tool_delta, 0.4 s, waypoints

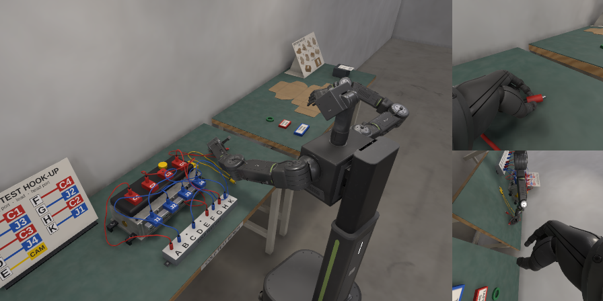R 472 863 1658, -41 81 41, -86 -21 -46, 15, tips 12 20 105, 13 59 105, 6 36 62, -8 34 55, -18 32 50. L -1 1128 1600, 52 79 32, 53 0 -85, 1, tips 15 -29 103, 17 -50 104, 5 -37 55, -8 -34 50, -17 -33 45. Base. Camera 1137, 0 58 82, 100 -1 0

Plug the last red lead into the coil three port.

R500500501500500500501i500500500m500500500r500500500l500500500 L511500487500500500499t500483494i499517492m500500499r500500499l500499499 B500500500
